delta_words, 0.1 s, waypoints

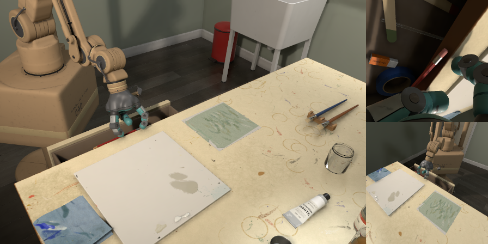R -151 627 770, 25 90 -37, 50 -44 -74, 50, tips 0 17 93, 39 23 120, -38 22 120. Camera 638, 3 61 79, 100 -4 0

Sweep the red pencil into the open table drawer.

R left 10 up 10 away 15 cw 1 close 2t500500500i501500500m502499499
